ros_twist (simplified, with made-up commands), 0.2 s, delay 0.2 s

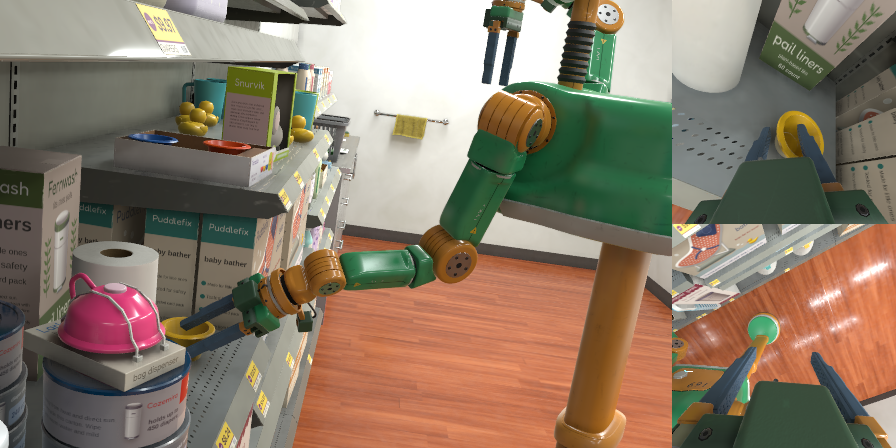R 273 -233 476, 0 0 -100, 0 -100 0, 80. L 405 441 47, 72 38 -57, 69 -48 54, 38. Camera -296 1169 478, 53 -82 -23, -82 -56 13

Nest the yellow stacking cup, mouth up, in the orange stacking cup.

right_twist: {linear: {x: 0.000, y: 0.000, z: 0.000}, angular: {x: 0.00, y: 0.00, z: 0.00}}
right_gripper: {position: 0.080}
left_twist: {linear: {x: 0.000, y: 0.000, z: 0.000}, angular: {x: 0.00, y: 0.00, z: 0.00}}
left_gripper: {position: 0.008}
